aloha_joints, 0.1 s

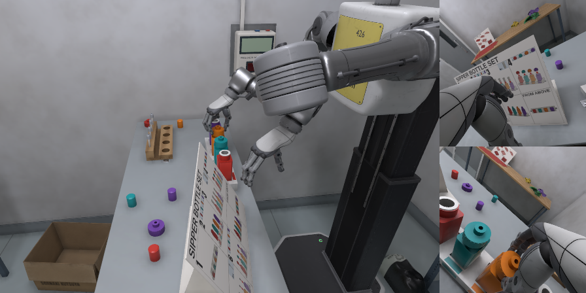R joints 6 51 -36 133 16 -73 48, 483 -264 147, 0 0 -100, 98 18 0, 43, tips 14 21 134, 26 80 135, 7 80 135, -11 47 60. L joints 83 42 -100 138 -136 98 -42, 403 139 207, 0 0 -100, -94 -34 0, 104, tips 9 10 133, 25 -112 135, 6 -113 135, -11 -113 131. Torso joints 860. Base. Camera 623 790 696, -12 -85 -51, -99 14 1
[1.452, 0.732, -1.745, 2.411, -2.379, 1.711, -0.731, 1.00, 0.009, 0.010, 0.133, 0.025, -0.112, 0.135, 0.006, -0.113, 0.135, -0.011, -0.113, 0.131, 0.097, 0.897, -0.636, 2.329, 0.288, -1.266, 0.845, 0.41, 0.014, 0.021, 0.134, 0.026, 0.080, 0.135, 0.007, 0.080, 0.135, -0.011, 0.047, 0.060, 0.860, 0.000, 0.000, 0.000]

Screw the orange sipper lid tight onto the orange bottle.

[1.452, 0.732, -1.745, 2.410, -2.380, 1.711, -0.731, 1.00, 0.009, 0.010, 0.133, 0.025, -0.112, 0.135, 0.006, -0.113, 0.135, -0.011, -0.113, 0.131, 0.096, 0.821, -0.642, 2.329, 0.184, -1.397, 0.954, 0.27, 0.017, 0.052, 0.125, 0.024, 0.063, 0.131, 0.006, 0.064, 0.130, -0.011, 0.047, 0.060, 0.860, 0.000, 0.000, 0.000]
